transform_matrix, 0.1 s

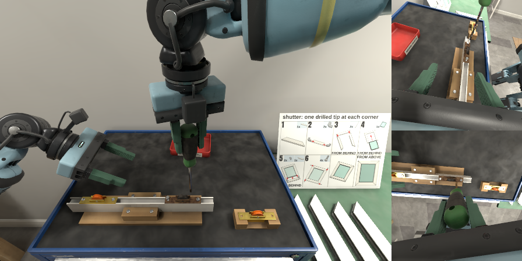R 373 13 252, -1 -1 -100, 31 -95 0, 33. L 405 174 142, 1 -83 -56, -100 0 -2, 70. Base. Head 0 38. Camera 120 0 481, 79 0 -61, 0 -100 0
right matrix: 0.951 0.308 -0.010 0.373 0.308 -0.951 -0.007 0.013 -0.011 0.003 -1.000 0.252; gripper: 0.033
left matrix: -0.013 -1.000 0.011 0.405 -0.561 -0.002 -0.828 0.174 0.828 -0.017 -0.561 0.142; gripper: 0.070
base: 0.000 0.000 0.000
head: 0.001 0.661

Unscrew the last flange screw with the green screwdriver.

right matrix: 0.984 -0.176 -0.010 0.373 -0.176 -0.984 -0.010 0.005 -0.008 0.012 -1.000 0.246; gripper: 0.001
left matrix: -0.013 -1.000 0.011 0.405 -0.561 -0.002 -0.828 0.174 0.828 -0.016 -0.561 0.141
